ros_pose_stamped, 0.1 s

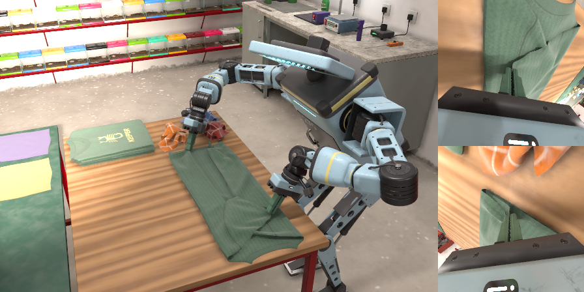R 578 -242 808, 39 27 -88, -72 -50 -48, 2. L 452 271 816, 50 0 -87, 87 0 50, 3. Base. Camera 988 1218 1693, -30 -81 -50, -93 36 -2
right_pose: {position: {x: 0.5784, y: -0.2421, z: 0.8080}, orientation: {x: -0.859, y: 0.449, z: -0.117, w: 0.216}}
right_gripper: {position: 0.0016}
left_pose: {position: {x: 0.4522, y: 0.2711, z: 0.8164}, orientation: {x: 0.684, y: 0.682, z: 0.183, w: 0.182}}
left_gripper: {position: 0.0028}
base: {forward: 0.0000, left: 0.0000, turn_left: 0.000}

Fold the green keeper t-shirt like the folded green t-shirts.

right_pose: {position: {x: 0.5772, y: -0.2432, z: 0.8080}, orientation: {x: -0.859, y: 0.449, z: -0.117, w: 0.216}}
right_gripper: {position: 0.0116}
left_pose: {position: {x: 0.4506, y: 0.2715, z: 0.8164}, orientation: {x: 0.684, y: 0.682, z: 0.183, w: 0.182}}
left_gripper: {position: 0.0098}
base: {forward: 0.0001, left: 0.0000, turn_left: 0.000}
